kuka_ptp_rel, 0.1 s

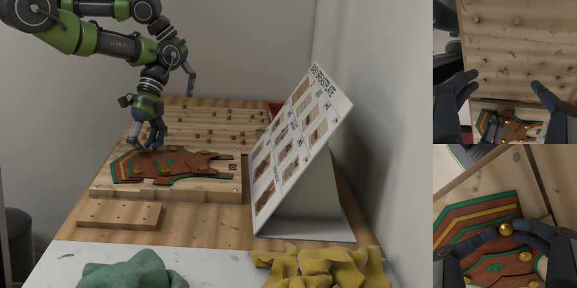R joints -34 4 71 -18 -110 -28, 369 -66 5, 0 1 -100, 49 87 1, 24, tips 0 -21 129, 12 20 130, -12 20 131. L joints -10 -16 108 -4 -52 -173, 419 166 103, -1 -1 -100, 100 -8 -1, 89, tips 0 53 145, 12 -52 147, -12 -53 146. Torso joints 832. Base. Camera 465 -1261 453, 6 94 -33, 100 -5 4

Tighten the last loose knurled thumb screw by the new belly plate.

R: PTP_REL {A1 -1.23, A2 -1.77, A3 1.97, A4 -4.18, A5 5.23, A6 -9.29}
R: GRIP(24.0)
L: GRIP(89.0)
